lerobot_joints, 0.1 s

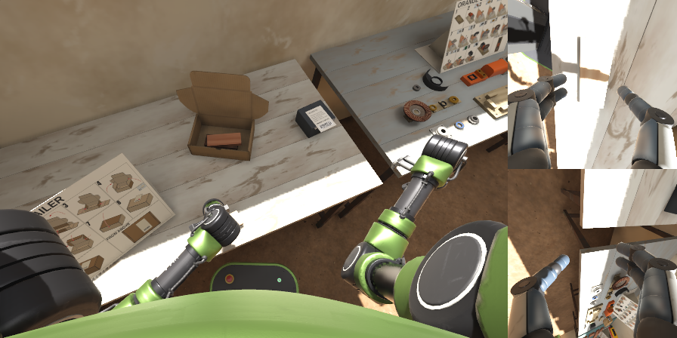R joints 36 5 104 -23 -104 -71, 454 -499 142, 42 0 -91, 75 55 35, 68, tips 0 -43 145, 12 42 147, -12 42 147. L joints -41 -27 120 -38 -79 -108, 298 118 62, 0 0 -100, 88 47 0, 74, tips 0 46 146, 12 -45 147, -12 -45 147. Torso joints 737. Base. Camera 94 0 902, 44 1 -90, 2 -100 0
{"right_j1.pos": 35.7, "right_j2.pos": 5.4, "right_j3.pos": 104.4, "right_j4.pos": -23.1, "right_j5.pos": -103.7, "right_j6.pos": -71.3, "right_grip.pos": 54, "right_thumb_x.pos": 0.0, "right_thumb_y.pos": -43.2, "right_thumb_z.pos": 145.0, "right_index_x.pos": 11.5, "right_index_y.pos": 42.4, "right_index_z.pos": 146.7, "right_middle_x.pos": -11.5, "right_middle_y.pos": 42.3, "right_middle_z.pos": 146.8, "left_j1.pos": -41.1, "left_j2.pos": -27.2, "left_j3.pos": 119.7, "left_j4.pos": -37.7, "left_j5.pos": -78.9, "left_j6.pos": -107.7, "left_grip.pos": 58, "left_thumb_x.pos": 0.0, "left_thumb_y.pos": 46.0, "left_thumb_z.pos": 145.8, "left_index_x.pos": 11.5, "left_index_y.pos": -44.6, "left_index_z.pos": 146.6, "left_middle_x.pos": -11.5, "left_middle_y.pos": -44.9, "left_middle_z.pos": 146.6, "t1.pos": 737.1, "forward.pos": 0.0, "left.pos": 0.0, "turn_left.pos": 0.0}

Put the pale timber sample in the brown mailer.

{"right_j1.pos": 35.7, "right_j2.pos": 5.4, "right_j3.pos": 104.4, "right_j4.pos": -23.1, "right_j5.pos": -103.7, "right_j6.pos": -71.3, "right_grip.pos": 55, "right_thumb_x.pos": 0.0, "right_thumb_y.pos": -43.4, "right_thumb_z.pos": 145.0, "right_index_x.pos": 11.5, "right_index_y.pos": 42.7, "right_index_z.pos": 146.8, "right_middle_x.pos": -11.5, "right_middle_y.pos": 42.6, "right_middle_z.pos": 146.8, "left_j1.pos": -41.1, "left_j2.pos": -27.0, "left_j3.pos": 113.3, "left_j4.pos": -38.5, "left_j5.pos": -73.5, "left_j6.pos": -104.1, "left_grip.pos": 52, "left_thumb_x.pos": 0.0, "left_thumb_y.pos": 42.0, "left_thumb_z.pos": 145.8, "left_index_x.pos": 11.5, "left_index_y.pos": -39.6, "left_index_z.pos": 146.6, "left_middle_x.pos": -11.5, "left_middle_y.pos": -39.9, "left_middle_z.pos": 146.6, "t1.pos": 737.2, "forward.pos": 0.0, "left.pos": 0.0, "turn_left.pos": 0.0}
